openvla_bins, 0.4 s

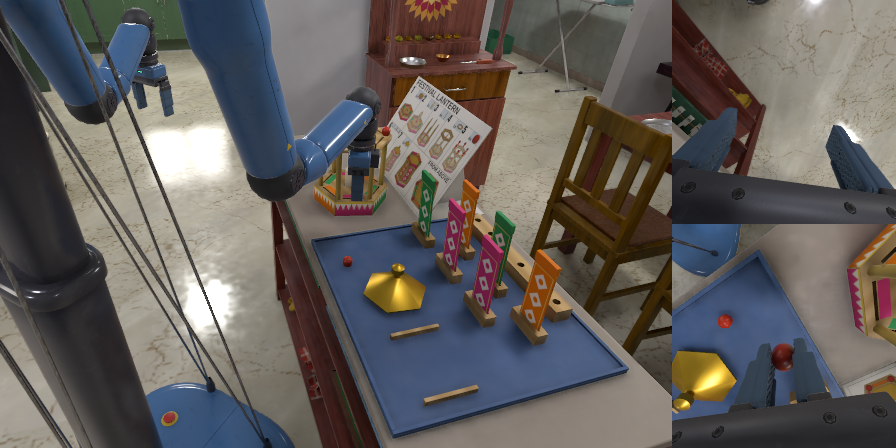R 51 -77 1124, -3 82 58, 6 -57 82, 22. L -515 -331 1306, -3 82 57, -87 -30 38, 94. Base. Camera 1535, 3 -82 -57

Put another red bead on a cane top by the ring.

146 57 145 128 128 128 47 128 128 128 128 128 128 255 128 128 128
